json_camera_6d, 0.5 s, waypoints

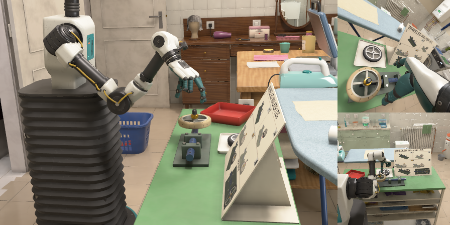R 77 -56 1571, 4 96 28, 76 15 -63, 96, tips 15 -12 123, 23 106 124, 6 106 125, -10 40 66, -21 39 60. Base. Camera 588, -4 -96 -29
{"arm": {"position": [0.077, -0.056, 1.571], "rotation": [0.643, -0.243, 0.726, 0.765, 0.153, -0.626], "gripper": 0.096, "thumb": [0.015, -0.012, 0.123], "index": [0.023, 0.106, 0.124], "middle": [0.006, 0.106, 0.125], "ring": [-0.010, 0.040, 0.066], "little": [-0.021, 0.039, 0.060]}, "base": [0.000, 0.000, 0.000]}

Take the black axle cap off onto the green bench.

{"arm": {"position": [0.076, -0.055, 1.570], "rotation": [0.642, -0.246, 0.726, 0.765, 0.154, -0.625], "gripper": 0.096, "thumb": [0.015, -0.012, 0.123], "index": [0.023, 0.106, 0.124], "middle": [0.005, 0.106, 0.125], "ring": [-0.010, 0.040, 0.066], "little": [-0.020, 0.038, 0.060]}, "base": [-0.001, 0.040, 0.018]}
